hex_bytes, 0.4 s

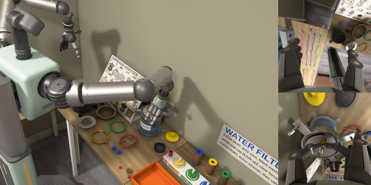R 176 1037 1177, -14 98 12, -53 3 -85, 8, tips 0 -15 129, 23 87 141, 0 10 131, -23 78 145. L -378 853 1517, 0 100 -1, 76 0 -65, 126, tips 0 76 145, 23 -74 147, 0 -74 147, -23 -74 147. Base. Camera 1201, 4 60 80, 100 -7 0

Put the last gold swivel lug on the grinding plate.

8097FC8317C68EB6CEFFF8008008008008008008008008008008008007FF7FC801800800800000800800800800800800800800800800800800800800800
